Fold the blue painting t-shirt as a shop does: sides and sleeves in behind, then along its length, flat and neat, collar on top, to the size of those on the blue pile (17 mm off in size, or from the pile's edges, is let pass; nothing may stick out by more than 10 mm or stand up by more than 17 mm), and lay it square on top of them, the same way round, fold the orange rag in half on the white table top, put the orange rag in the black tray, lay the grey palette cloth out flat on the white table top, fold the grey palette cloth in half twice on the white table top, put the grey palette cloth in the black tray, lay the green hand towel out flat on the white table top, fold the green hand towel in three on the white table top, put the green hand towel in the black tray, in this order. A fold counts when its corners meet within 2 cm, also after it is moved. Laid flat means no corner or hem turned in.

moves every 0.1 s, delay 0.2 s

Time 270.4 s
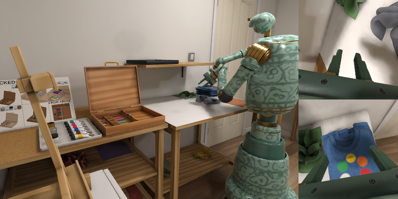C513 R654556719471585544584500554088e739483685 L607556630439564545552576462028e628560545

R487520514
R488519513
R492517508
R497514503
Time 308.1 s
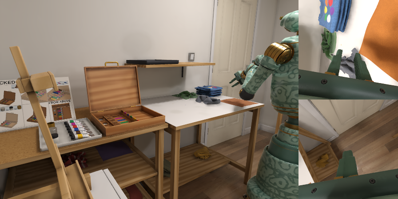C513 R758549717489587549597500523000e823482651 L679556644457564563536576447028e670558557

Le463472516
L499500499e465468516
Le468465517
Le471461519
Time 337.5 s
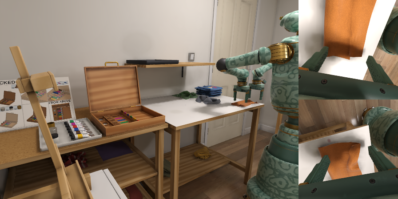C513 R729585632501600497551497414088e791502658 L687585611502600497551497414088e630510572

R498502501501500500460 L498502502
R498502501501500500466 L499502501501500500500
R498502501 L499502501
R499506501 L499506500501500501460
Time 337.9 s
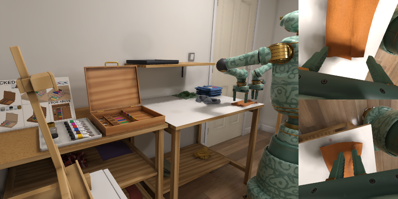C513 R728586633502600498551497414013e790502658 L686586612502600497551497414088e630510572

R500510500 L500510500500500501460
R501511499 L501511499
R501511500 L500511499
R501511499 L500511499
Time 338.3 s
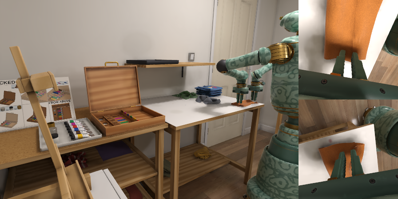C513 R728589633502600498551497414013e789504657 L686589612501600498551497414013e631512572

R500511499 L500511499
hold
R500502500 L500502499
hold
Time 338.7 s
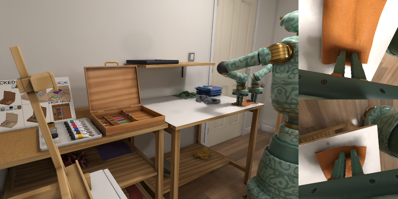C513 R728594633502600498551497414013e789507657 L686593612501600498551497414013e632515571

hold
hold
R503501495501500501522 L503502495500500500522
R505501491 L505502490501500500500
R505501492 L504502491
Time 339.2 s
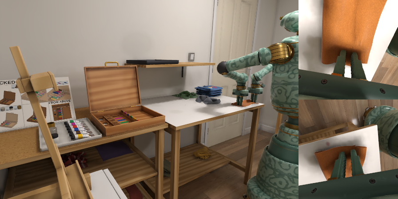C513 R728594633501600498551498414013e789507657 L686593612501600498551498414013e632515571

hold
L501502498
hold
hold
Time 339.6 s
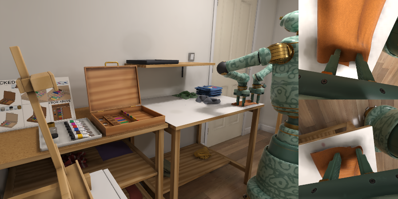C513 R729594631500600499551499414035e790508657 L688593610501600499551499414035e631515571

hold
R505500492499500500530 L505502491499500500530
R508500486 L508502486
R507501489 L507502488
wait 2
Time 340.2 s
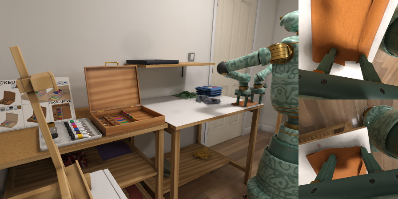C513 R731594628500600498551498414065e791508657 L689593607500600499551499414066e631515571

L501501498499500499497
L500502498499500499509
L500502498
hold
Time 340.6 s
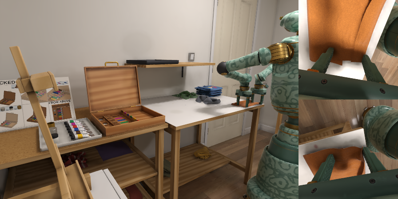C513 R731594627500600499551499414065e791508657 L690593607500600500551500414063e631516571

hold
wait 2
R501500498500500499533 L501502497499500500533
R505500491e498498500 L505501490
R508500486e500499500 L507501485
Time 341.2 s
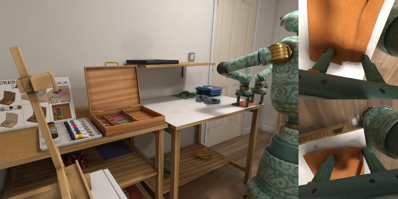C513 R731594627500600499551499414065e791508657 L690593606501600499551499414068e631516570

R506500489e501500500 L506502488
hold
L502501497
hold
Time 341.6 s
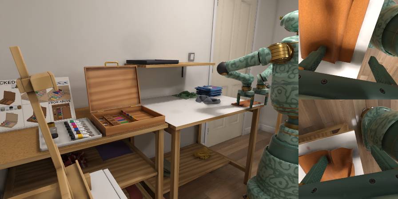C513 R734594623501600499551499414098e791508657 L692593602500600500551500414098e631516570

hold
hold
R501494499
R502488499
R501490500
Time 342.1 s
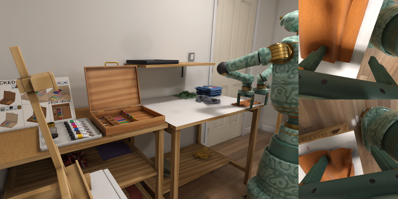C513 R734593623501600499551499414098e790508657 L692593602500600500551500414098e631516570

hold
R500499500
hold
R501499499500500500460
R501500500500500501460
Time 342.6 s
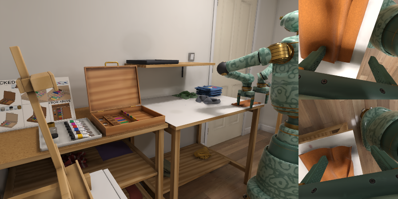C513 R734590623501600499551498414098e791505657 L692593602500600500551500414098e631516570

R501500500501500501460
R501500499501500500471
R501501499501500500500
R501503500
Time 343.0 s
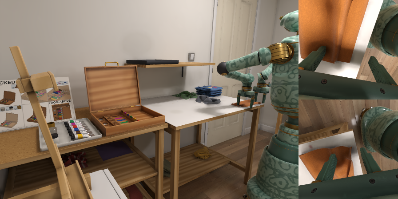C513 R735590623500600499551499414054e792506657 L692593602500600500551500414098e631516570

R501506500
R501507499
R501506499
R501504499
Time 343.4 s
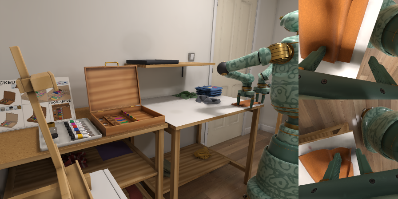C513 R735592623500600500551500414034e792506657 L692593602500600500551500414098e631516570

R500501500
hold
hold
hold
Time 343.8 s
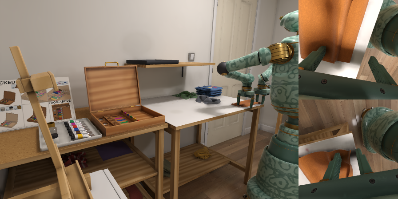C513 R735594623500600500551500414034e792508656 L692593602500600500551500414098e631516570

R500500500500500500497
hold
R500500500500500500497
hold
R500499500500500500497
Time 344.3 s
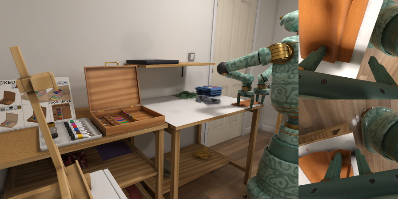C513 R735594623500600500551500414029e792508656 L692593602500600500551500414098e631516570

hold
R500500500500500500497
hold
R500500499500500500497
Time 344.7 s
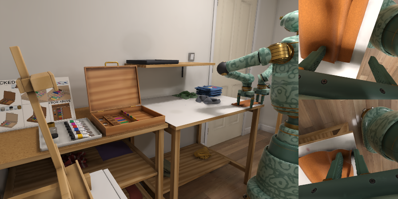C513 R735593623500600500551500414023e792508657 L692593602500600500551500414098e631516570

hold
R500499499500500500497
hold
R500499500500500500497
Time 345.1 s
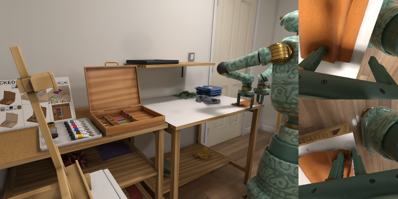C513 R735594623500600500551500414017e792508656 L692593602500600500551500414098e631516570

hold
R501500500500500500497
hold
R500500500500500500497
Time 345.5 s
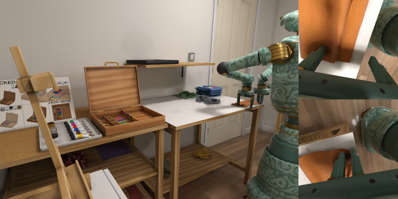C513 R735593623500600500551500414011e792508657 L692593602500600500551500414098e631516570

hold
R500500500500500501497
hold
R501500499500500500500
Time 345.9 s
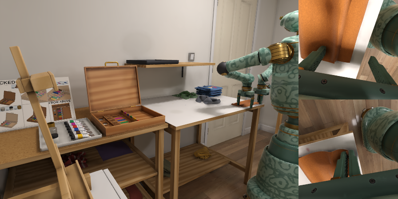C513 R735594623500600500551500414003e792508657 L692593602500600500551500414098e631516570

hold
hold
R500501500500500500507
hold
hold
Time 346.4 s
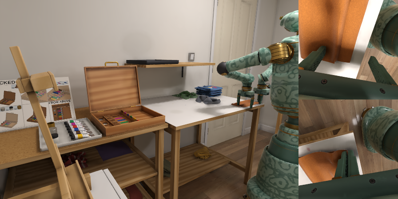C513 R735593623499600500551500414002e792508657 L692593602500600500551500414098e631516570

R500500501
hold
hold
hold
R500500500500500499490
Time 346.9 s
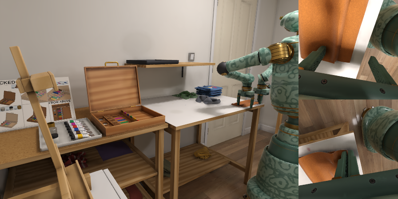C513 R735593624499600500551500414003e792508657 L692593602500600500551500414098e631516570

hold
hold
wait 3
R502495498
R503489496
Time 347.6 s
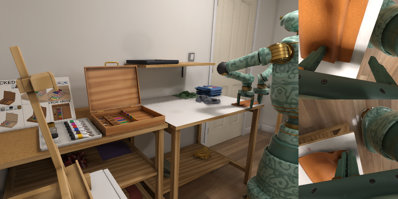C513 R735593624500600500551500414002e792507657 L692593602500600500551500414098e631516570

R503485495
R503484496
R503485496
R502486496
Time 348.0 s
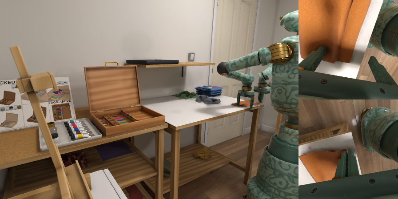C513 R736589622500600500551500414002e792505657 L692593602500600500551500414098e631516570

R501491497
hold
hold
hold
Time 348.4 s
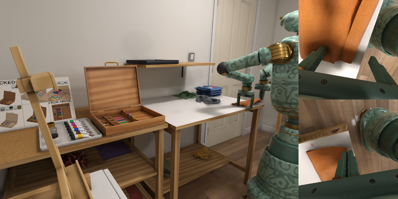C513 R737584621500600500551500414002e793501658 L692593602500600500551500414098e631516570

L500501500
L498501503
L497501505
L497500505
L498493502500500500500
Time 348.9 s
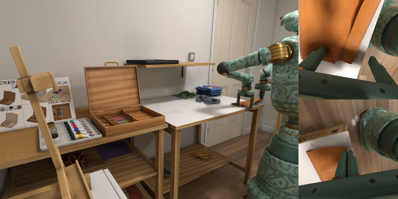C513 R737584621500600500551500414002e793501658 L692593603500600499551499414097e631516570

L500486498501500500500
L501488497
L500495498
hold
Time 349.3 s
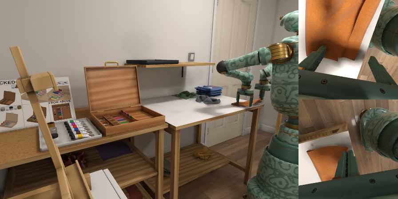C513 R736584621500600500551500414002e793501658 L691590603500600500551500414098e631514571

hold
hold
L501500499500500500460
L501500498500500500460
L501500498500500500460
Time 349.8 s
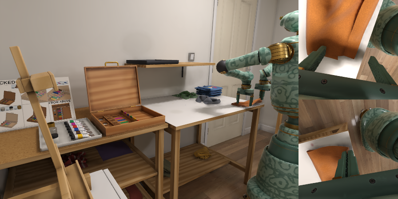C513 R737584621500600500551500414002e793501658 L691589603500600500551500414098e630513570

L501501498
L501504498
L501507499500500500460
L501508499500500500473
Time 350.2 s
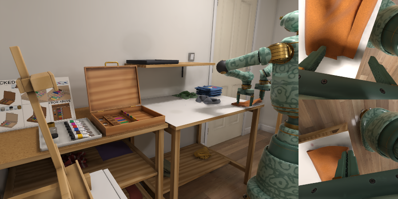C513 R737584621500600500551500414002e793501658 L691589603500600500551500414094e630513570

L500508499
hold
hold
hold
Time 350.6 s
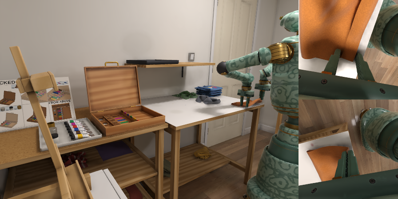C513 R737584621500600500551500414002e793501658 L692593602500600500551500414036e631515570

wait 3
L501500498
L502501496
L503501495
L503500495
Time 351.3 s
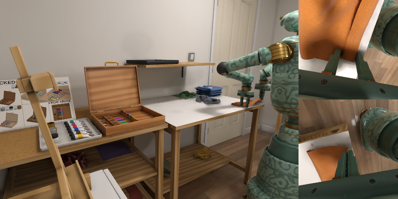C513 R737584621500600500551500414002e793501658 L692593602500600500551500414036e631516570

L502498496
L501497497
L501496498
L501495498
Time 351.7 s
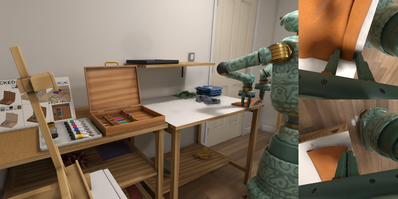C513 R737584621500600500551500414002e793501658 L693593600500600500551500414036e631516570

L501496498
L501497498
L501497497
L501497497
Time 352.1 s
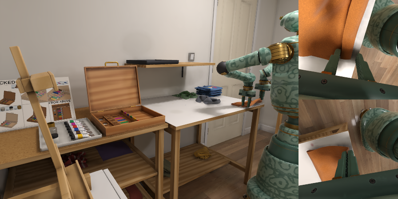C513 R737584621500600500551500414002e793501658 L693592599500600500551500414036e631515570

L501497497
L501497498
L501498498
L501499499
